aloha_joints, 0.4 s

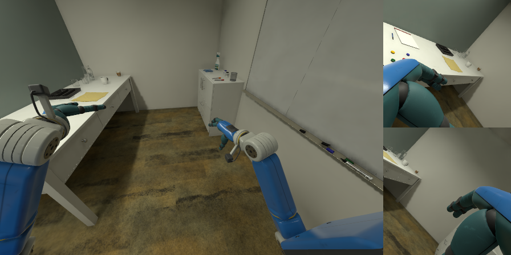R joints 12 23 5 135 25 -72 8, 559 -221 948, 57 12 -82, 80 17 58, 96, tips 15 -12 123, 21 106 124, 4 106 125. L joints 34 36 -1 137 9 -95 121, 581 237 1129, 86 -46 -20, -45 -89 9, 96, tips 15 12 123, 21 -106 124, 4 -106 125. Torso joints 506. Base. Head -12 35. Camera 136 -18 1314, 80 -17 -57, -21 -98 0
[0.596, 0.636, -0.013, 2.392, 0.151, -1.664, 2.103, 1.00, 0.015, 0.012, 0.123, 0.021, -0.106, 0.124, 0.004, -0.106, 0.125, 0.209, 0.402, 0.095, 2.351, 0.434, -1.250, 0.136, 1.00, 0.015, -0.012, 0.123, 0.021, 0.106, 0.124, 0.004, 0.106, 0.125, 0.506, 0.000, 0.000, 0.000, -0.208, 0.612]

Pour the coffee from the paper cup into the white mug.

[0.595, 0.635, -0.014, 2.388, 0.150, -1.660, 2.103, 1.00, 0.015, 0.012, 0.123, 0.021, -0.106, 0.124, 0.004, -0.106, 0.125, 0.211, 0.402, 0.093, 2.347, 0.433, -1.248, 0.135, 1.00, 0.015, -0.012, 0.123, 0.021, 0.106, 0.124, 0.004, 0.106, 0.125, 0.506, 0.081, 0.000, 0.000, -0.208, 0.611]
